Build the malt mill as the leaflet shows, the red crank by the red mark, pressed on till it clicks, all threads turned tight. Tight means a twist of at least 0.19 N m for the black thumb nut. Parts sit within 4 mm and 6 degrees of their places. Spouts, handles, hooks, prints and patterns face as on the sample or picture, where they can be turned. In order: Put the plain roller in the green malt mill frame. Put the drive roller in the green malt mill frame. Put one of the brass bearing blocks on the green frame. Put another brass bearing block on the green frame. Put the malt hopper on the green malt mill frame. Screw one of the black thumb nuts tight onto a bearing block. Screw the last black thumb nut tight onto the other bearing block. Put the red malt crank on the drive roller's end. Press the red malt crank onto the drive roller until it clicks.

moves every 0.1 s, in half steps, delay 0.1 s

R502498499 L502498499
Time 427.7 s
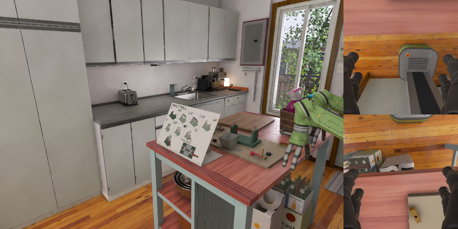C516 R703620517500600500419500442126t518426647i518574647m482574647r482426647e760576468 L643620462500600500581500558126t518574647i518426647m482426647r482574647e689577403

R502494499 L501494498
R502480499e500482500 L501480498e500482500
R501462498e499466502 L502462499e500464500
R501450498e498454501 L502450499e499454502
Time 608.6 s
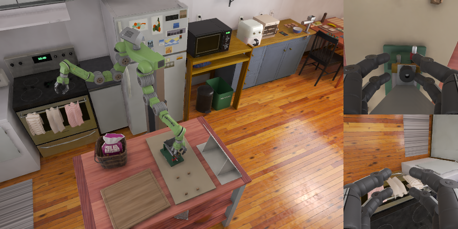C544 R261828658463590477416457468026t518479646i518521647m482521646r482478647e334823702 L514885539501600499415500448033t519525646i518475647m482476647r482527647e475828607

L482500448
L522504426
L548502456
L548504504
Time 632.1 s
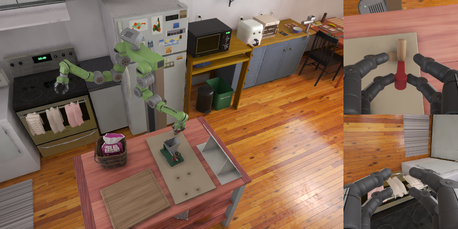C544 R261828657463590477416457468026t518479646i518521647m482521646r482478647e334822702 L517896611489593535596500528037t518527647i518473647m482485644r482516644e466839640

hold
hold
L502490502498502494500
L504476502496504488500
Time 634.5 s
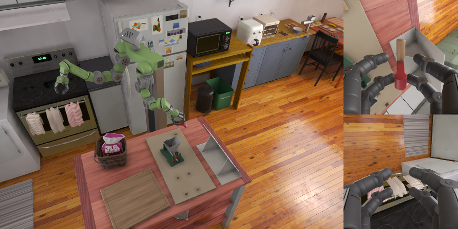C544 R261828658463590477416457468026t518479646i518521647m482521646r482478647e334822702 L522852590562579499579438505037t518527647i518473647m482485644r482516644e453848645

R502498502 L502498504
R502490502e500492500 L502490502e500492500
R502480502e500480500 L502480502e500480500
R502474504e498476500 L502476502e500476500
R502484504e498486500 L502486504e500484500
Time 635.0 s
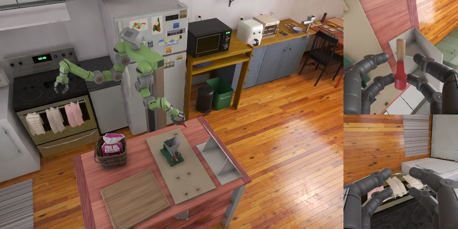C544 R261825657463590477416457468026t518479646i518521647m482521646r482478647e334819702 L522850590562579499579438505037t518527647i518473647m482485644r482516644e453845645

hold
L500498502
hold
hold
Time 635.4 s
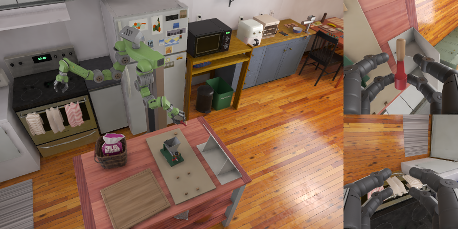C544 R261824658463590477416457468026t518479646i518521647m482521646r482478647e334819702 L522848590562579499579438505037t518527647i518473647m482485644r482516644e453845645

hold
B497504493
B489513478
B480525459
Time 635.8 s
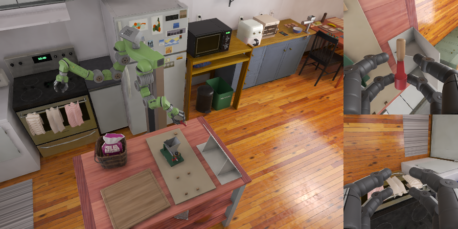C544 R261824660463590478415457469026t518479646i518521647m482521646r482478647e337818704 L521848589562579498579438504037t518527647i518473647m482485644r482516644e454845644

B475533447
B473535443
B476531449
B482523463
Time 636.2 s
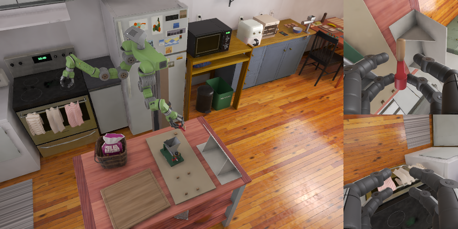C544 R271824679460590483412457480026t518479646i518521647m482521646r482478647e350819712 L519848575561579490579439493037t518527647i518473647m482485644r482516644e459845638

B492511482
hold
hold
hold
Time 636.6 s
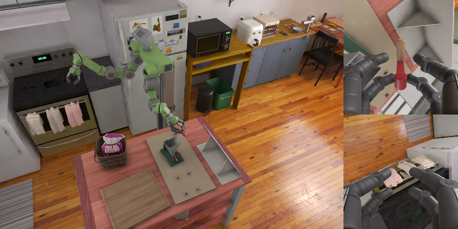C544 R279823687458590486411456486026t518479646i518521647m482521646r482478647e357819716 L519849566560579486578439488037t518527647i518473647m482485644r482516644e462845635

hold
hold
hold
hold
